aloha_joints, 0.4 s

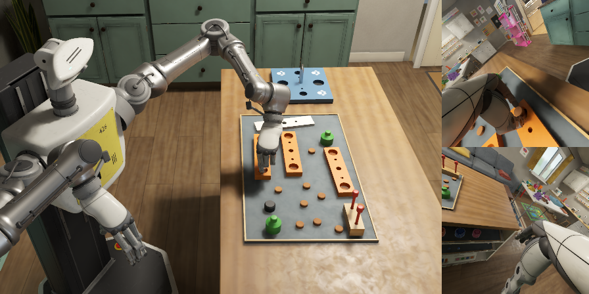R joints 93 82 -52 144 -90 99 -85, 378 -218 196, 0 0 -100, 98 -21 0, 104, tips 9 -10 133, 25 112 135, 7 113 135, -11 113 131. L joints 59 93 -59 122 121 -51 -42, 513 325 47, 1 -3 -100, -25 97 -3, 12, tips 15 -30 134, 17 -68 136, 7 -48 71, -11 -45 63. Torso joints 558. Base. Camera 919 -731 1052, -36 68 -63, 89 45 -2
[1.028, 1.622, -1.034, 2.134, 2.116, -0.882, -0.733, 0.12, 0.015, -0.030, 0.134, 0.017, -0.068, 0.136, 0.007, -0.048, 0.071, -0.011, -0.045, 0.063, 1.631, 1.428, -0.908, 2.514, -1.572, 1.727, -1.487, 1.00, 0.009, -0.010, 0.133, 0.025, 0.112, 0.135, 0.007, 0.113, 0.135, -0.011, 0.113, 0.131, 0.558, 0.000, 0.000, 0.000]

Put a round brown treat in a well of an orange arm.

[1.046, 1.622, -1.022, 2.129, 2.126, -0.902, -0.719, 0.26, 0.014, -0.020, 0.134, 0.017, -0.081, 0.136, 0.007, -0.046, 0.076, -0.011, -0.044, 0.069, 1.631, 1.429, -0.907, 2.514, -1.572, 1.727, -1.487, 1.00, 0.009, -0.010, 0.133, 0.025, 0.112, 0.135, 0.007, 0.113, 0.135, -0.011, 0.113, 0.131, 0.558, 0.000, 0.000, 0.000]
